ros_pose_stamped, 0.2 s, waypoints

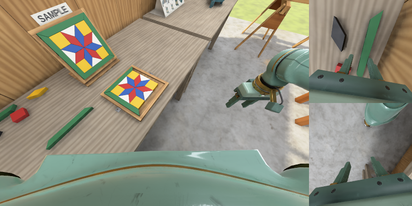R 342 -363 88, -1 0 -100, 2 100 0, 60. L 305 749 51, 0 -1 -100, 56 83 -1, 43. Base. Camera 141 -1 482, 48 -1 -88, -2 -100 0
right_pose: {position: {x: 0.3416, y: -0.3633, z: 0.0876}, orientation: {x: -0.010, y: -1.000, z: 0.002, w: 0.005}}
right_gripper: {position: 0.0598}
left_pose: {position: {x: 0.3051, y: 0.7489, z: 0.0508}, orientation: {x: -0.295, y: -0.956, z: 0.005, w: 0.000}}
left_gripper: {position: 0.0433}
base: {forward: 0.0000, left: 0.0000, turn_left: 0.000}

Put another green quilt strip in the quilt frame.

right_pose: {position: {x: 0.3415, y: -0.3640, z: 0.0871}, orientation: {x: -0.016, y: -1.000, z: 0.001, w: 0.005}}
left_pose: {position: {x: 0.3051, y: 0.7509, z: 0.0488}, orientation: {x: -0.292, y: -0.956, z: 0.002, w: 0.001}}
base: {forward: -0.0001, left: 0.0002, turn_left: 0.000}
